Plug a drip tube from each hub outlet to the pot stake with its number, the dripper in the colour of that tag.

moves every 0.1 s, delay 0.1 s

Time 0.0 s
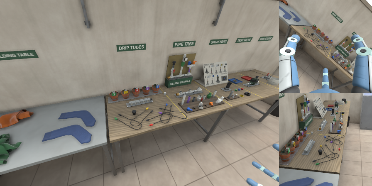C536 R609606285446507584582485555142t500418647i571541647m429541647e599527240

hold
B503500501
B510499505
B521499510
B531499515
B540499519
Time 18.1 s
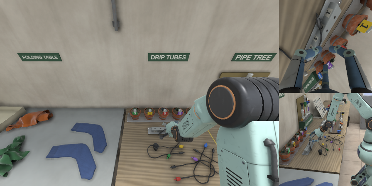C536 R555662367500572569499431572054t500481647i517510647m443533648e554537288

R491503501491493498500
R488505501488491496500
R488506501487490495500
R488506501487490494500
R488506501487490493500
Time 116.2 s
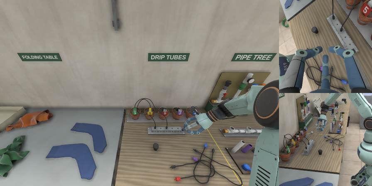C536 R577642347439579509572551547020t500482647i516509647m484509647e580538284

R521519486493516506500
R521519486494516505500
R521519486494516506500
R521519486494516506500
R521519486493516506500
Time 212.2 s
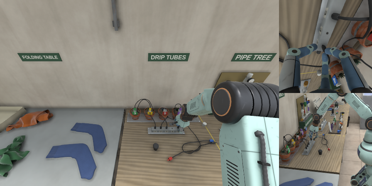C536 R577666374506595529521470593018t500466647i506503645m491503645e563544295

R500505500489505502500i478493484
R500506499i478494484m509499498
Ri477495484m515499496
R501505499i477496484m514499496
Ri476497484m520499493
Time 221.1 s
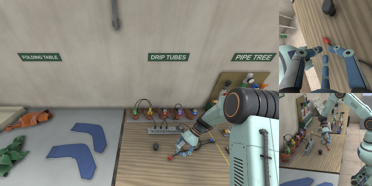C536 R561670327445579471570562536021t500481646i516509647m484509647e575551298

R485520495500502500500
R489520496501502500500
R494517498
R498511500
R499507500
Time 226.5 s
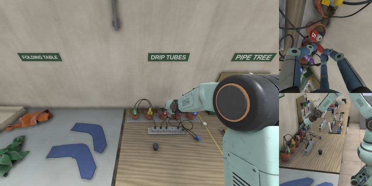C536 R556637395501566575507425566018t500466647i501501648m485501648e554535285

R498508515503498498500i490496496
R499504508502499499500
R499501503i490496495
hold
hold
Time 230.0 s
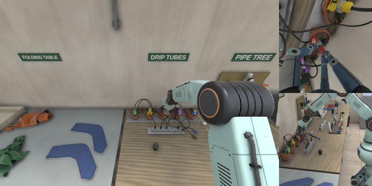C536 R553643401500587550499450587027t500466647i494506650m479507650e553545296

R500502502482500500500
R500502502481500500500
R500502503482500500500
R500503502483500500500
R500504501489500500500
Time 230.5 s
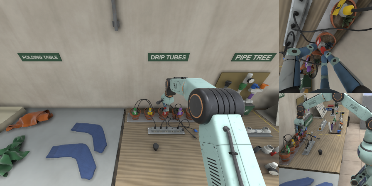C536 R552643402500597524498476597026t500466647i495506650m480506650e553555304

R500506500495500500500
Ri489495495
hold
hold
Rt500505500i498494497m509500497
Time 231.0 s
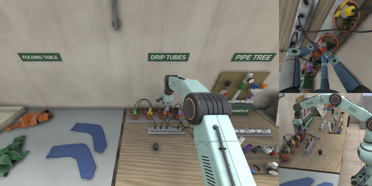C536 R552643402500599515498485599026t500466647i495506650m481506650e553561308

R502506499i505494497
Rt500505500
R502506499t500505500
R502505500t500505500m505501499
R502505500t500505500
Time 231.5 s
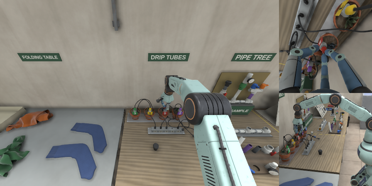C536 R553643402500599514498486599016t500473647i501506649m485505648e553561308

R502505500t500505500m504502499
R502504499t500505500
Rt500505500
R501504500t500505500
Rt500505500
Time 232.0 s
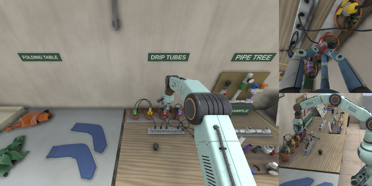C536 R554643402500599514498486599011t500481647i502505649m485504647e553561308

Rt500505500
Rt500505500
Rt500505500
Rt500505500
Rt500505500
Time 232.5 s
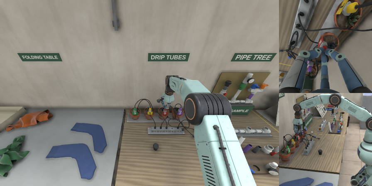C536 R554643402500599514498486599005t500489647i502505649m485504647e554561309

Rt500505500
Rt500506499
Rt500506499
Rt500507499
Rt500504498i496493496m506500498
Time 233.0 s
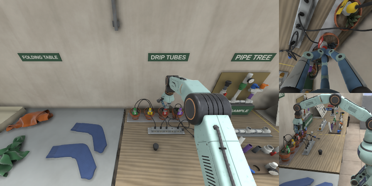C536 R554643402500599514498486599003t500494648i502506649m485505647e554561309

R499507500t500508495i491490493m512497495
R498510500
R498510499
R499511498m511497496
R500512497
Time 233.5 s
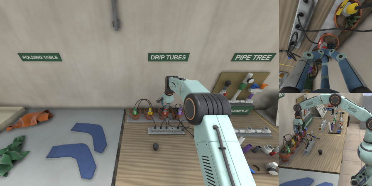C536 R553644402500599515498485599002t500495647i502506648m486505647e553561309

R500513497t500507497
R501513497
R502513498
R502513500
R501512501
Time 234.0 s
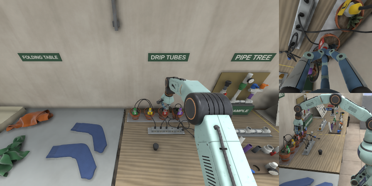C536 R554646401500599515498485599002t500495647i502506648m486505647e553561308

R501513502
R500513502
R500514500
hold
hold
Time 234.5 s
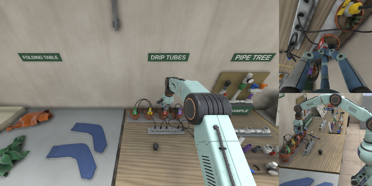C536 R554646402500599515498485599001t500495647i502505648m486504646e553561309

hold
R500513500t500503498i496494496m508499498
R500511500t500494499i506499498m503502499
R500509500t500488499i512503499m499504500
R500507500t500487500i513504499m498505501
R499503500i512504500m498505501
R499499500t500497500i505502500
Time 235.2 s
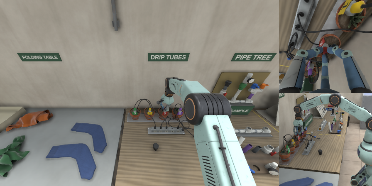C536 R554647401500599514498486599018t500482647i515508646m485506646e553561309

R500495500500499500500m499505502
R501486499500497500500t500501500i499500500
R502478495500494499500m500505501
R504476485499490497500
R507478475498485495500
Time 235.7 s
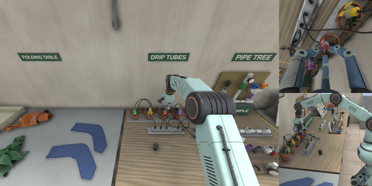C536 R555639398501599513489487598021t500482647i516509646m484511647e554556305

R513482469497483494500m500499499
R519487468496484495500m500497499
R526492469494484495500
R532496471494484494500
R536500473494484494500
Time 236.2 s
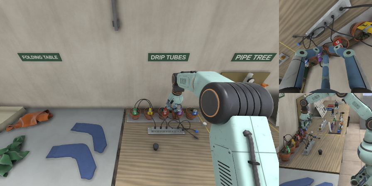C536 R566632381508599508458496591020t500482647i516509646m484510647e557543294

R539502474494484494500
R540504475493485495500
R541506476493485495500
R540514482492484496500
R538520490492484496500
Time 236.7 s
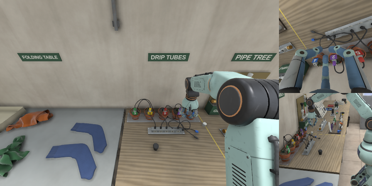C536 R586635369515599500436510576020t500482647i516509646m484509647e562539290

R532527500493484497500
R526531507494484497500
R521532511494484498500
R517532513495483498500
R517533514495483498500
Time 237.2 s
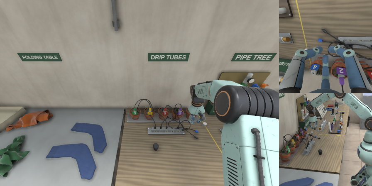C536 R603652371521597493415522548020t500482647i516509646m484509647e569552300

R516530514496484498500
R513524511497487498500
R508517507498491499500
R504509504
R502504502500498500500
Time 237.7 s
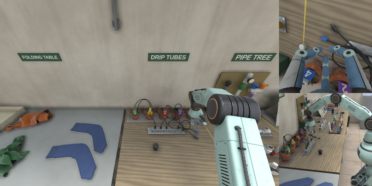C536 R609663376525597492408526528020t500482647i516509646m484509647e572563307

hold
hold
hold
R501504498
R502509495
R504514492500501500500
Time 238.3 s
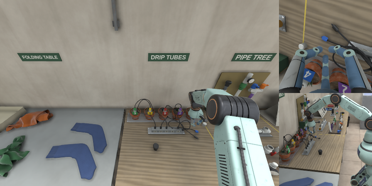C536 R609664376525597492407526527020t500482647i516509646m484509647e573563307

R506517490
R505517490
R504516492
R503514496501501499500
R501511498
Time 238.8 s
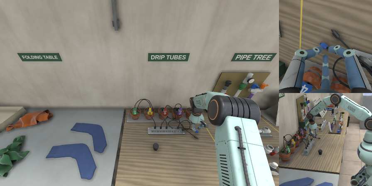C536 R612674371525597492408526528020t500482647i516509646m484509647e574565308

R500508500500500500500
R500505500
R500503500
hold
hold
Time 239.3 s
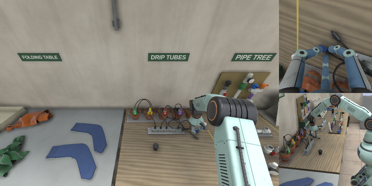C536 R612677371525596492408526529020t500482647i516509646m484509647e575566308

hold
hold
R500501499
R500502499
R500502500
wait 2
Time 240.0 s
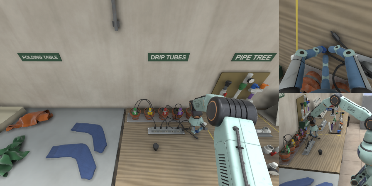C536 R612677371525596492408526529020t500482647i516509646m484509647e575566308

hold
Rt500486500i490495498m510494498
hold
Rt500487500i490494498m510494497
Ri492495498m508496497
hold
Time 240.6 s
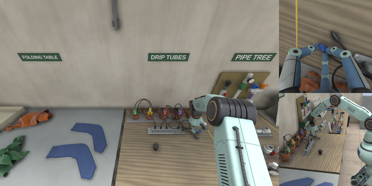C536 R612677371525596492408526529018t500467647i508503645m491503646e575566308

hold
hold
Ri495499497
hold
hold
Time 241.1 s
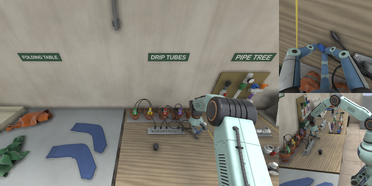C536 R612677371525596492408526529018t500466647i508503645m491502646e575566308

R502494490m507499497
R504487481501501500500
R505484476504507500500
R505484475506513501500
R505484476507516501500
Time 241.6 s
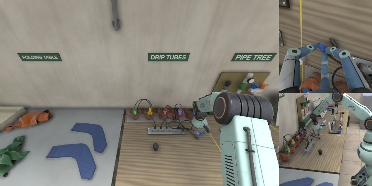C536 R613672363525597495410525536018t500466647i508502645m491502646e575558304

R505484477508517501500
R505484478509516501500
R506483480509516501500
R507481485509516500500
R508480490510515500500
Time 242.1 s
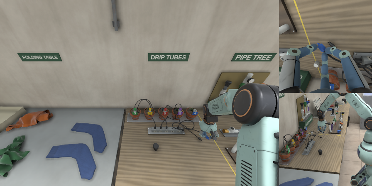C536 R617662351523597505428514568018t500466647i508502645m491502646e575542290

R509479496511515500500
R510480502512514500500
R510482509513513500500
R510483514513513500500
R509485517513513500500
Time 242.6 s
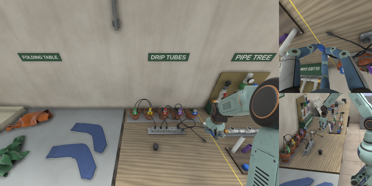C536 R622651354526594521448496585018t500466647i508502645m491502646e575536282

R508486519514513501500
R508487520514512502500
R509487520514512502500
R508488521515512502500
R507488522515511502500
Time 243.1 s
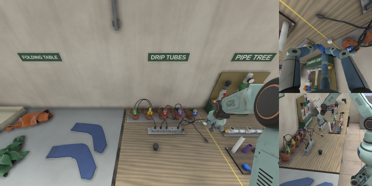C536 R627644365530587538470471591018t500466647i508502645m491502646e575535281

R506488523515511503500
R505489524515511504500
R502491525515510505500
R499492526515509506500
R495494527515509507500
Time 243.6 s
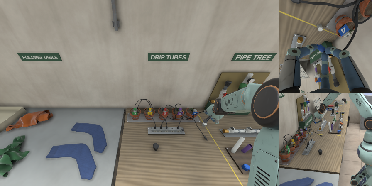C536 R629638379533577555491445583018t500466647i508502645m491502646e576537284

R492497527514508507500
R488500526513507508500
R484502524513507508500
R481504524513507509500
R480505524513507510500
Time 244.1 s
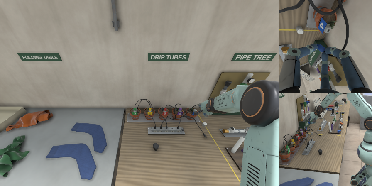C536 R623638392531568567510428568018t500466647i508502645m491502646e575540288

R483505521510505508500
R487504515506503505500
R492502509503501502500
R496500504502500501500
R499500501
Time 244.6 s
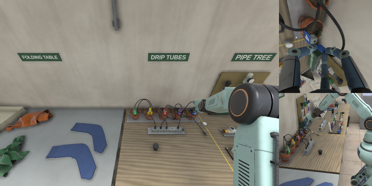C536 R616639401529561574522421557018t500466647i508502645m491502646e574544293

R500500500
hold
hold
hold
hold
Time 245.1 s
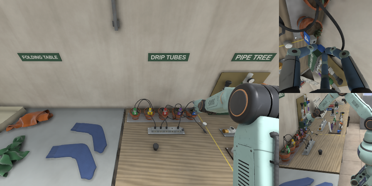C536 R616639401529561574522421557018t500466647i508502645m491502646e574544293

hold
hold
hold
hold
hold
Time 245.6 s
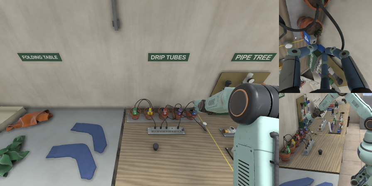C536 R616639401529561574522421557018t500466647i508502645m491502646e574544293

hold
hold
hold
hold
hold
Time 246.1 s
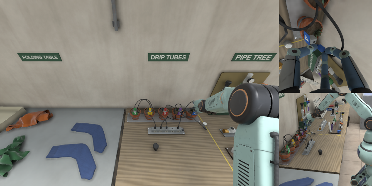C536 R616639401529561574522421557018t500466647i508502645m491502646e574544293

hold
hold
hold
hold
hold
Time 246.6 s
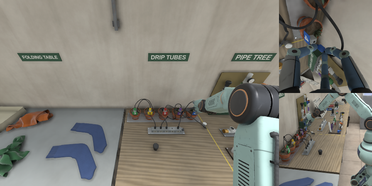C536 R616639401529561574522421557018t500466647i508502645m491502646e574544293

hold
hold
hold
hold
R499504499
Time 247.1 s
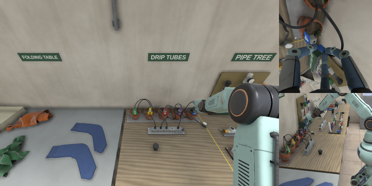C536 R616639401529561574522421557018t500466647i508502645m491502646e574544293

R498507499
R498507499
R499506500
R500505500
R501504500
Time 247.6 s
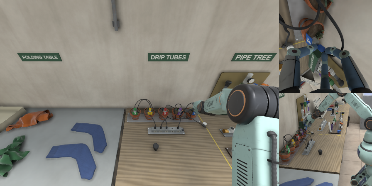C536 R615642400529561574522421557018t500466647i508502645m491502646e574546294

R502504500
R502503500
R503502500
R503502501
hold
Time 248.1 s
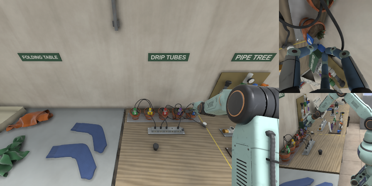C536 R617644400529561574522421557018t500466647i508503645m492503646e574547295

hold
R500502500
hold
R500501500498500501500
R501501501492501503500
R500500502486502506500
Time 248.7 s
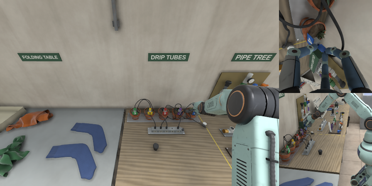C536 R617644401528565571524424560018t500466647i508504645m492503646e575547295

R500500503482502507500
R501500502481502507500
R502500502482503508500
R501501502482504508500
R501501503482504508500
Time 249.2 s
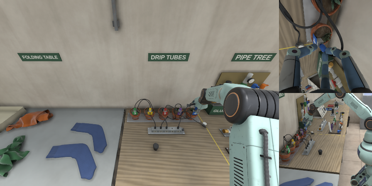C536 R617644401520587545536451579018t500466647i508504645m492503646e576552299

R500501503482505508500
R501501502483507509500
R501502502485510508500
R500502502487513507500
R499502502490514507500
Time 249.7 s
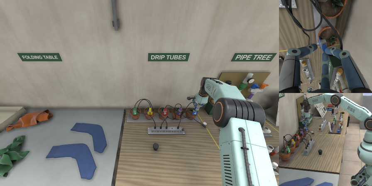C536 R617643401512597519551478583018t500466647i508503645m492504646e580567308

R499503501494509504500
R500504500
Rm510496495
Rm515495492
Rm519493488
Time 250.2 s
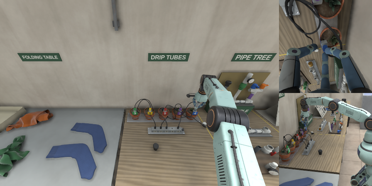C536 R617643401509599511560486578017t500466647i508502645m493503645e582581313

Ri491498497m522492485
Ri486498495m522493485
Ri480498492m522494484
Ri483499493m523494484
Ri479500490m523496484
